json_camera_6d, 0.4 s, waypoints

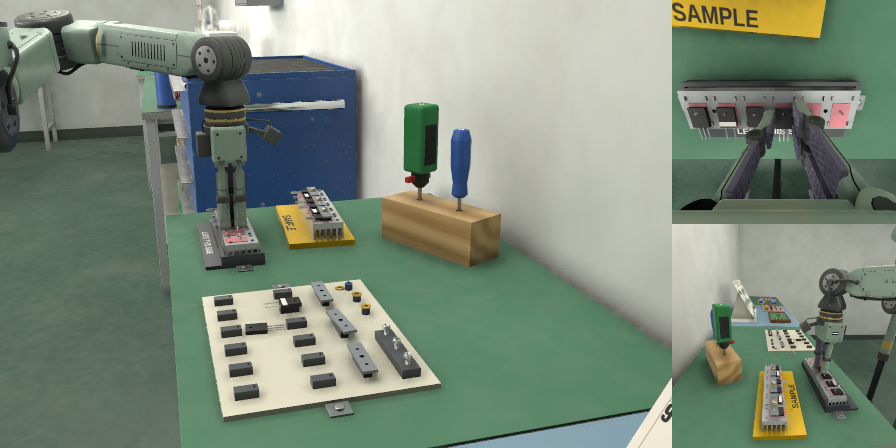R -169 -15 1098, 1 95 30, 24 29 -93, 19. Base. Camera 1130, -1 -95 -30
{"arm": {"position": [-0.169, -0.015, 1.098], "rotation": [0.970, -0.085, 0.230, 0.244, 0.291, -0.925], "gripper": 0.019}, "base": [0.000, 0.000, 0.000]}

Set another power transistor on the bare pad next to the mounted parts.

{"arm": {"position": [-0.169, -0.015, 1.098], "rotation": [0.970, -0.085, 0.230, 0.245, 0.290, -0.925], "gripper": 0.035}, "base": [0.000, 0.000, 0.000]}
